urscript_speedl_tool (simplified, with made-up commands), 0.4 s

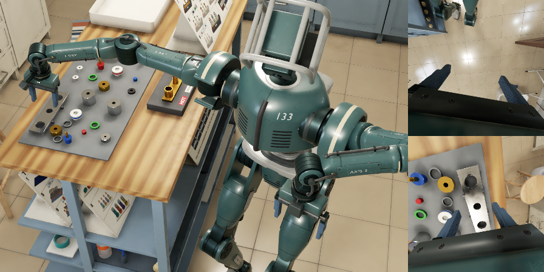R -566 1391 1555, -9 100 2, -96 -9 27, 72. L 243 1228 902, 0 100 0, 83 0 -56, 110. Base. Camera 1485, 0 71 70, 100 0 0

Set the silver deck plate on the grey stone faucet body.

right: speedl(in_tool([-0.042, 0.001, 0.125, -0.03, 0.00, 0.00]), a=5)
right: rq_move(88)
left: speedl(in_tool([0.000, 0.000, 0.000, 0.00, 0.00, 0.00]), a=5)
left: rq_move(0)
set_base([0.000, 0.000, 0.000])
